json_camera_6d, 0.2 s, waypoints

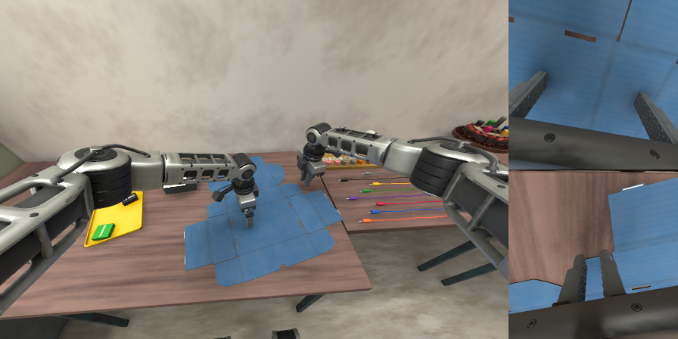R 201 43 666, 1 72 69, 30 66 -69, 18. L -33 144 607, 0 73 69, -30 -66 69, 110. Base. Camera 537, 0 -72 -69
{"right": {"position": [0.201, 0.043, 0.666], "rotation": [0.954, -0.211, 0.212, 0.299, 0.659, -0.690], "gripper": 0.018}, "left": {"position": [-0.033, 0.144, 0.607], "rotation": [-0.954, 0.204, -0.219, -0.299, -0.658, 0.691], "gripper": 0.110}, "base": [0.000, 0.000, 0.000]}

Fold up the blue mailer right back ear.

{"right": {"position": [0.201, 0.042, 0.670], "rotation": [0.954, -0.205, 0.220, 0.300, 0.657, -0.691], "gripper": 0.018}, "left": {"position": [-0.034, 0.157, 0.619], "rotation": [-0.955, 0.201, -0.219, -0.297, -0.657, 0.693], "gripper": 0.110}, "base": [0.000, 0.000, 0.000]}
